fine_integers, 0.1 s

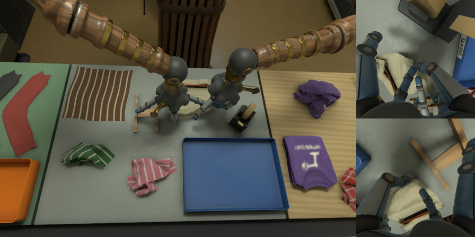R 542 -100 42, 0 0 -100, -99 -13 0, 36, tips 0 -27 178, 143 0 160, 0 28 179, -147 0 157. L 520 95 69, 0 -2 -100, 80 60 -1, 0, tips 0 9 180, 116 0 177, 0 -8 180, -115 0 177. Base. Camera 890 -125 800, -37 7 -93, 1 100 7
54173,-10048,4184,-23641,20682,27,3568,0,-2747,17836,14349,6,15987,14,2782,17900,-14686,11,15665,52018,9495,6928,14016,28014,-328,0,0,892,18039,11614,-1,17652,-2,-843,17976,-11534,1,17719,0,0,0

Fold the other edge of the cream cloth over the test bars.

54238,-9803,3083,-24079,20059,-22,3509,0,-2788,17834,14671,6,15671,14,2789,17891,-14552,13,15726,52151,9590,6653,13979,27903,-457,22,0,-1913,16158,11612,-1,17642,5,2805,15153,-11520,1,17664,5,-2,-3
